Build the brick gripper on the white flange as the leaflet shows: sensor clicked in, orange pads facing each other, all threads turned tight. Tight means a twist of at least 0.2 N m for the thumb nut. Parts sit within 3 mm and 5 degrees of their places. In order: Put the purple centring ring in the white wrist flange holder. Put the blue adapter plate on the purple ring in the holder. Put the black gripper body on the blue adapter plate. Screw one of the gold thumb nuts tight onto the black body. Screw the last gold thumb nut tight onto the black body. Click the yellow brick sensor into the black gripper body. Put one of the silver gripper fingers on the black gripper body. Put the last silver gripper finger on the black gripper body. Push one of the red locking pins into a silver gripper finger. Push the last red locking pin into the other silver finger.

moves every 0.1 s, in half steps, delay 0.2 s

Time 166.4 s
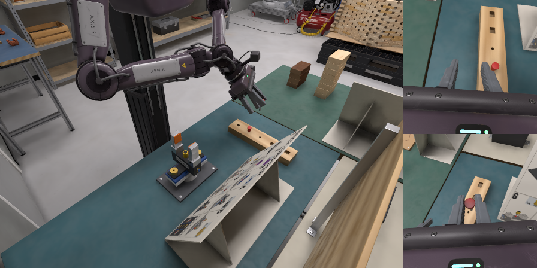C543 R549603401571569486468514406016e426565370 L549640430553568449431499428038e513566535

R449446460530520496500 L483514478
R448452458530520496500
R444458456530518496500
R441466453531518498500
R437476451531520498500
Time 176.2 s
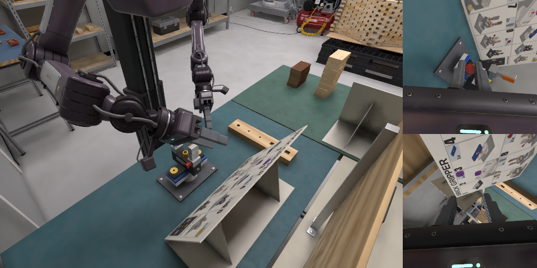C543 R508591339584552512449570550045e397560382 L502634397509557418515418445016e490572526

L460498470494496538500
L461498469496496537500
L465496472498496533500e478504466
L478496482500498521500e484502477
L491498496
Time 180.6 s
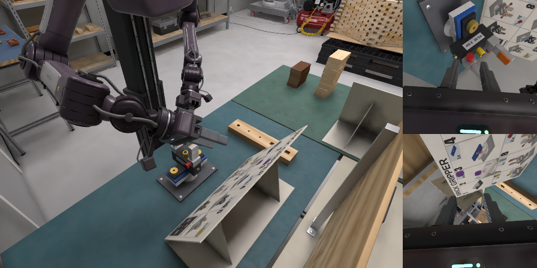C543 R509591339584552513449570550045e397560382 L483626392491553415551429451035e481572523

L489518564e495478547
L490522543e497486527
L495512519
hold
hold
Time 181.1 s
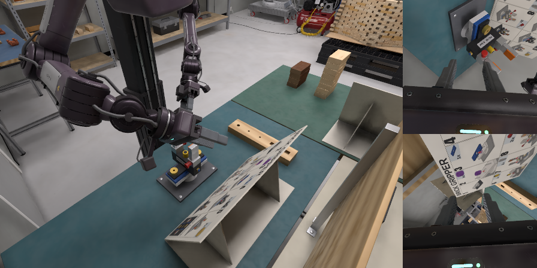C543 R508591339584552513449570550045e397560382 L481628409491553415551429451045e481566539

hold
hold
hold
hold
hold
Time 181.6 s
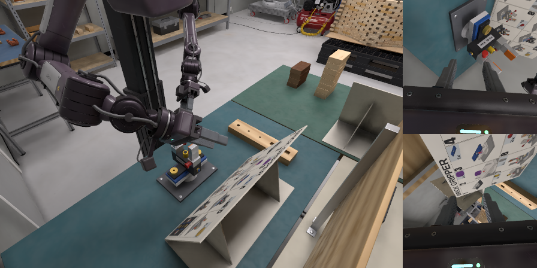C543 R509591339584552512449570550045e397560382 L481628408491553415551429451045e481566539

hold
hold
hold
hold
hold
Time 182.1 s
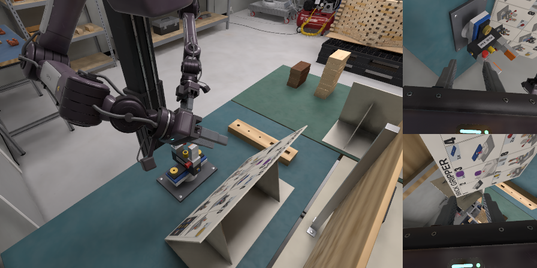C543 R509591339584552513449570550045e397560382 L481628408491553415551429451045e481566539

done
